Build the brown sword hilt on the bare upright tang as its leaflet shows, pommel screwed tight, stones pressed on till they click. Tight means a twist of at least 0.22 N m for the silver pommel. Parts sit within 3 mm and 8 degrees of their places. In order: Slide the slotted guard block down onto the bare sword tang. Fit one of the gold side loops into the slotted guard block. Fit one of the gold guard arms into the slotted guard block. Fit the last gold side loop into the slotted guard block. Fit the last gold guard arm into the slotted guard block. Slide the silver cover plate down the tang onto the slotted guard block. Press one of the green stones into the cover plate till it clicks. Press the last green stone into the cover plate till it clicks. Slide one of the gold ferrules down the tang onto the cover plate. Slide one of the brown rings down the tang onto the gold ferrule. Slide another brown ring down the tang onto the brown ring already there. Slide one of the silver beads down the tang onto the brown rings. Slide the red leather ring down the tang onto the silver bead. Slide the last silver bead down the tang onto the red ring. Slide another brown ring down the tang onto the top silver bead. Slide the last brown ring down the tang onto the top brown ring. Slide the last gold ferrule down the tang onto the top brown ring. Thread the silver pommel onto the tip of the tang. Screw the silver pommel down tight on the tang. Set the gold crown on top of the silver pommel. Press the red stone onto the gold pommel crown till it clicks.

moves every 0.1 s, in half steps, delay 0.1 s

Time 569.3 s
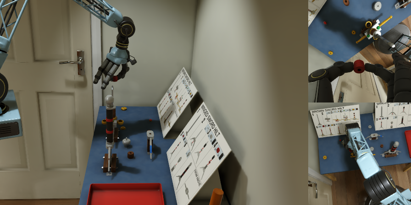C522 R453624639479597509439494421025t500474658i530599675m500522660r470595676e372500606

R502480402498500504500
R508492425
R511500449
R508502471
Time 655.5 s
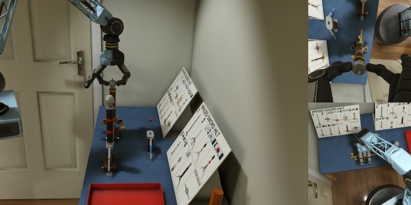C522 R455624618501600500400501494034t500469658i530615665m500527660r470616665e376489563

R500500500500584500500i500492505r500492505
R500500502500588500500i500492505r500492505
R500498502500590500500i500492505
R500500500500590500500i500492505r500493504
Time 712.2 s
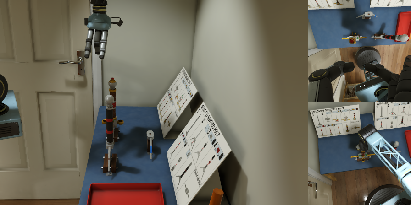C522 R442584610500600494497494400026t500474658i530625657m500524660r470624657e346482558

hold
hold
hold
hold
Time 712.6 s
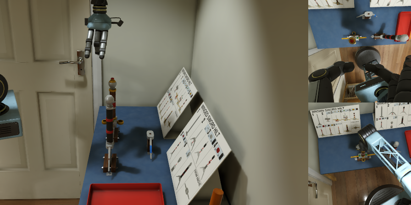C522 R442584610500600494497494400026t500474658i530625657m500524660r470624657e346482558

hold
hold
hold
hold
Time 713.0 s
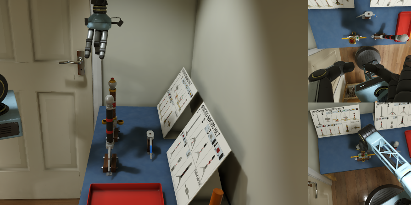C522 R442584610500600494497494400026t500474658i530625657m500524660r470624657e346482558

done
